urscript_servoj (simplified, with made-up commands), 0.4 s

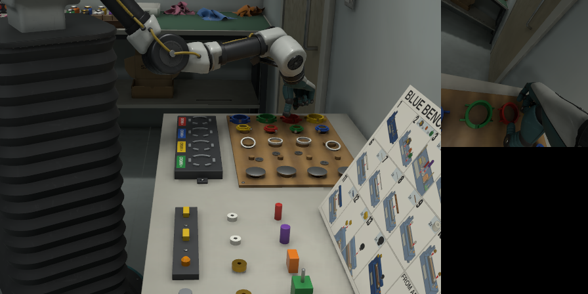R joints 29 17 67 38 -68 -40, 572 -318 21, 0 0 -100, 86 51 0, 31, tips 15 15 107, 16 78 108, 6 44 74, -10 40 66, -21 39 60. Torso joints 457. Base. Camera -411 -1452 551, 50 77 -39, 84 -54 2
servoj([0.5107, 0.3049, 1.1757, 0.6692, -1.1889, -0.7046])
rq_move(173)
set_thumb([0.015, 0.015, 0.107])
set_index([0.016, 0.078, 0.108])
set_middle([0.006, 0.044, 0.074])
set_ring([-0.010, 0.040, 0.066])
set_little([-0.021, 0.039, 0.060])
set_torso([0.457])
set_base([0.000, 0.000, 0.0000])

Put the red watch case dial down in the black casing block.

servoj([0.5168, 0.2936, 1.1202, 0.6669, -1.1464, -0.7255])
set_thumb([0.016, 0.015, 0.107])
set_index([0.016, 0.079, 0.108])
set_ring([-0.010, 0.040, 0.065])
set_base([0.000, 0.000, 0.0001])
